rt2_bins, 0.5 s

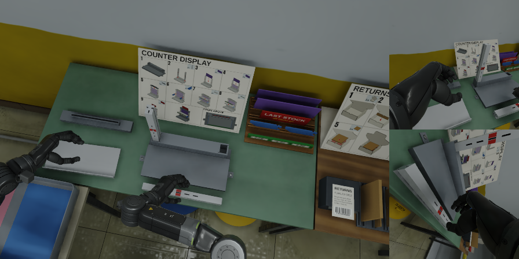R 536 59 67, 14 -63 -77, 98 21 1, 37, tips 15 21 124, 21 73 125, 4 73 125, -12 73 122, -27 76 109. L 505 392 235, 36 -56 -75, -93 -27 -24, 37, tips 15 -21 125, 21 -73 125, 4 -73 125, -12 -73 122, -28 -76 109. Base. Camera 372 -50 1163, 35 13 -93, 39 -92 2

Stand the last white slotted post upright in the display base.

0 128 130 98 127 130 128 157 128 128 128 128 128 128 128 128 128 128 128 128 128 128 128 128 128 128 128 128 128 156 128 128 128 128 128 128 128 128 128 128 128 128 128 128 128 128 128 128
